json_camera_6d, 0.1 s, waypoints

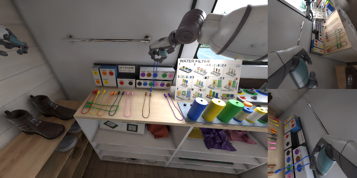R 146 -183 570, 14 46 88, -67 -61 43, 0, tips 24 51 134, 27 67 135, 8 56 78. L -555 -161 413, -25 45 86, -86 30 -41, 16, tips 24 -33 133, 26 -84 135, 9 -54 93. Base. Head 0 35. Camera 454, 0 -81 -58
{"right": {"position": [0.146, -0.183, 0.570], "rotation": [-0.730, 0.645, -0.224, -0.669, -0.609, 0.426], "gripper": 0.000, "thumb": [0.024, 0.051, 0.134], "index": [0.027, 0.067, 0.135], "middle": [0.008, 0.056, 0.078]}, "left": {"position": [-0.555, -0.161, 0.413], "rotation": [0.442, 0.842, -0.309, -0.860, 0.300, -0.412], "gripper": 0.016, "thumb": [0.024, -0.033, 0.133], "index": [0.026, -0.084, 0.135], "middle": [0.009, -0.054, 0.093]}, "base": [0.000, 0.000, 0.000], "head": [-0.002, 0.619]}

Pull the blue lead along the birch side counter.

{"right": {"position": [0.063, -0.177, 0.563], "rotation": [-0.664, 0.675, -0.323, -0.742, -0.541, 0.395], "gripper": 0.000, "thumb": [0.025, 0.057, 0.131], "index": [0.028, 0.063, 0.133], "middle": [0.008, 0.056, 0.078]}, "left": {"position": [-0.555, -0.162, 0.413], "rotation": [0.451, 0.835, -0.314, -0.856, 0.306, -0.416], "gripper": 0.016, "thumb": [0.024, -0.033, 0.133], "index": [0.026, -0.083, 0.135], "middle": [0.009, -0.054, 0.092]}, "base": [0.000, 0.000, 0.001], "head": [0.005, 0.623]}
